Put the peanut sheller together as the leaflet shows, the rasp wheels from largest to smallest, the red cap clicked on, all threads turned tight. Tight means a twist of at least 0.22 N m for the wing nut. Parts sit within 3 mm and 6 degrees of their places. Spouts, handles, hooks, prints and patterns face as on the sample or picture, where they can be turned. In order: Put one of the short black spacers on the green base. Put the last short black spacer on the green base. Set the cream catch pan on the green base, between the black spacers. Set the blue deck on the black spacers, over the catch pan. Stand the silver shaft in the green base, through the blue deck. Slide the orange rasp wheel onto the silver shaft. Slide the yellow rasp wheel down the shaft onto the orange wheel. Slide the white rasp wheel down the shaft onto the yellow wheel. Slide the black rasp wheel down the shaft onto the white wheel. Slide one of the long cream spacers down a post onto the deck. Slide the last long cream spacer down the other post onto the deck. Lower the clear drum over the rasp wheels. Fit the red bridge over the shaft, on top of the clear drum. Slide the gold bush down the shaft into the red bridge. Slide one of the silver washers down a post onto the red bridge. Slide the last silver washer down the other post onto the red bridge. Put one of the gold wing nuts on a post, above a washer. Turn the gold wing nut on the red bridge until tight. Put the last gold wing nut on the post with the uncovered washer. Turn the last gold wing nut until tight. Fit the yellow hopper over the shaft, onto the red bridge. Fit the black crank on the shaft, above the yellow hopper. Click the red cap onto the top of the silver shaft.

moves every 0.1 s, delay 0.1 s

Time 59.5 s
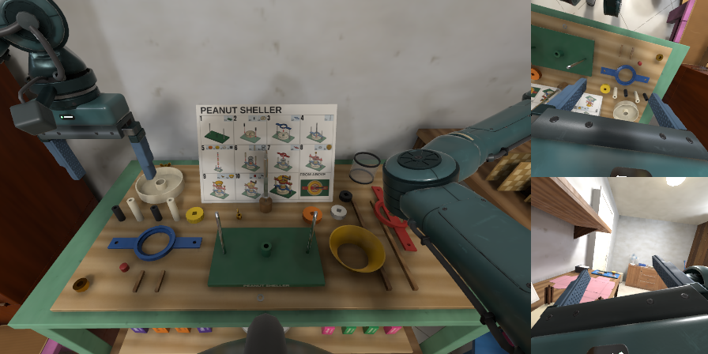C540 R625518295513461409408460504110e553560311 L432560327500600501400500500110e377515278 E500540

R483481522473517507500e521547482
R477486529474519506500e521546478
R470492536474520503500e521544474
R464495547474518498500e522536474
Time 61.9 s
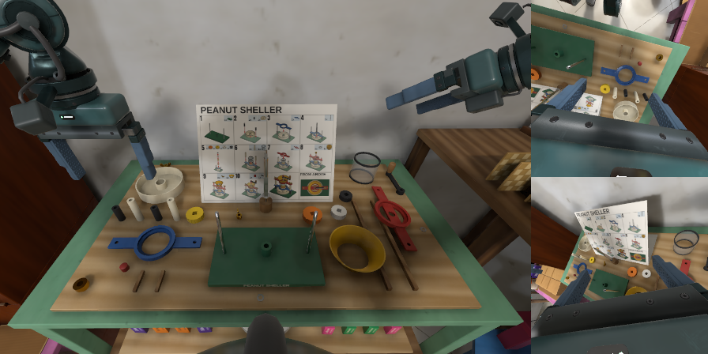C540 R565543355456565562588518544110e624546265 L432560327500600500400500500110e377515278 E500540

R530506489513514480500e513480466
R518512489508510486500e509487474
R505521492502506494500e504493486
R495527495497504500500e502497496
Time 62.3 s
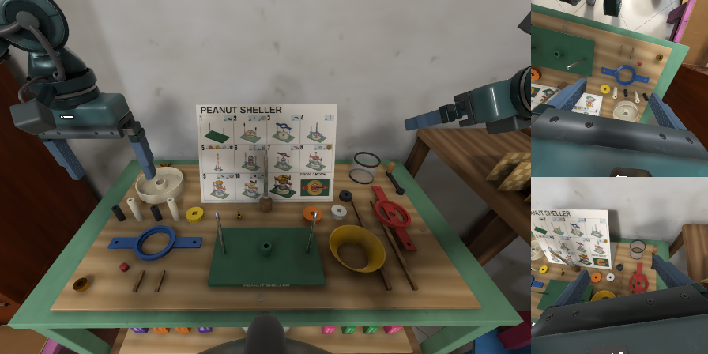C540 R576547351486562577595487527110e628540254 L432560327500600501400500500110e377515278 E500540

R492527496496503502500e501498500
R492527495496502502500e501499500
R493525494496502502500e501499499
R494523493496502502500e501499500
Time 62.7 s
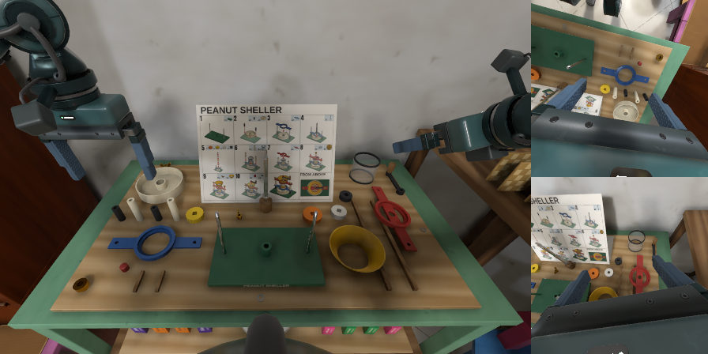C540 R573558349488565575597491524110e628539254 L432560327500600500400500500110e377515278 E500540

R494522493496502502500e501499500
R495520493496502502500e501499500
R495518493497502501500e500498500
R496517493497502501500e501499501
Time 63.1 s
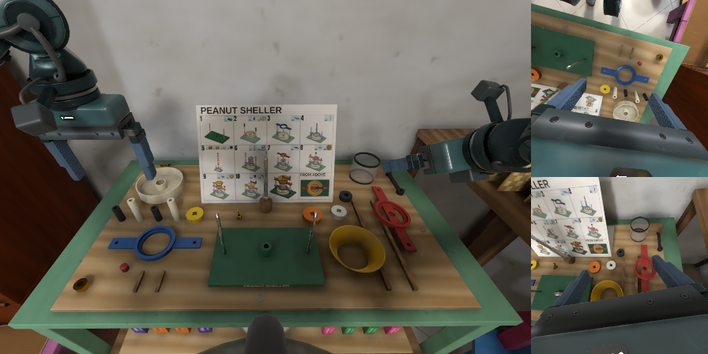C540 R570569346488569571598495521110e629539253 L432560327500600501400500500110e377515278 E500540

R496516493497501502500e501499500
R496513494498501502500e501500499
R497511495498501501500e500499500
R498510495498501501500e500499500 Le501499500
